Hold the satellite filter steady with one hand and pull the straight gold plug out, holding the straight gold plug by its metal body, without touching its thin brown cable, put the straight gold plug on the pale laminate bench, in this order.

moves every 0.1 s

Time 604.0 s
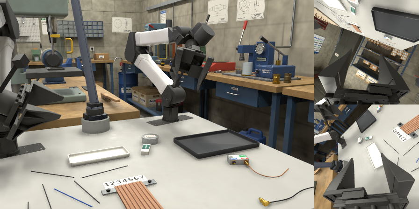C513 R442535415582547534516538409075 L526534472485550415596528499075

R500500500500500500491
R507501499497498500500 L502501496501500499500
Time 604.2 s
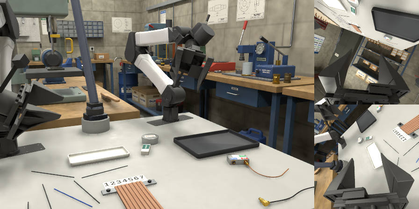C513 R442535415582547534516538409066 L526534472485550415596528499075

R517502497492496499484 L505502491503500499500
R528504494487493498500 L509504485504500498500
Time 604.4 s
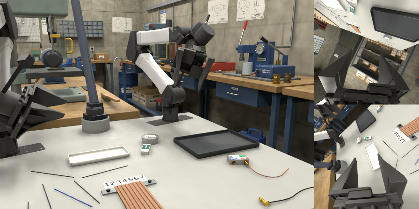C513 R446535415581548534519534408057 L527535470485552416596528500075

R537506492482490497491 L511505481506500497500
R544507492480489497500 L514505476507500496500
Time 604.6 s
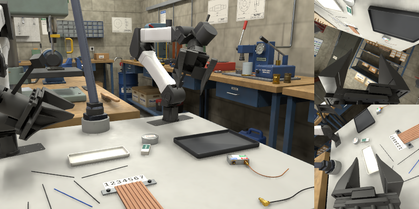C513 R452537413580550534525523406048 L529536467485556418597526500075

R548507491479488497491 L516506473507500496500
R549507490479488497500 L518508471508500495500
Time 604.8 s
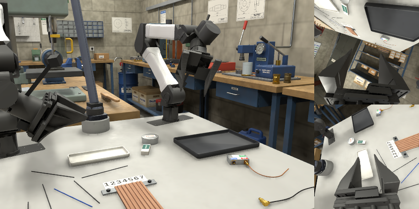C513 R461538412579553533532511406039 L532537463487559421597524501075

R548508489479488497491 L517511470509500496500
R546509489479488497500 L517511469509500496500
